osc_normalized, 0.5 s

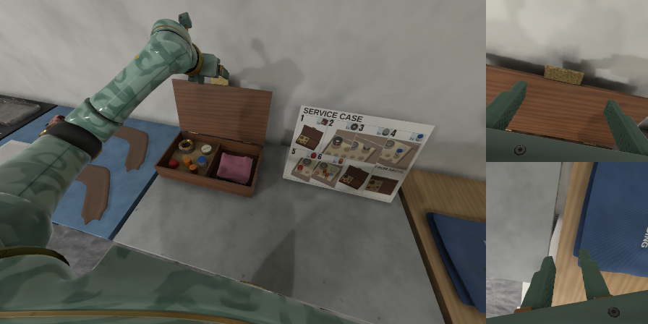R 320 -548 152, -1 0 -100, 40 -92 -1, 29. L 645 258 368, 82 0 -58, 0 -100 -1, 94. Base. Head 14 52. Camera 131 19 609, 60 16 -78, 25 -97 0

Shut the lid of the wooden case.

[0.000, 0.000, 0.000, 0.000, 0.000, 0.000, 0.46, 0.352, 0.032, -0.237, -0.007, -0.001, 0.000, -0.57, 0.000, 0.000, 0.000, 0.000, 0.000]
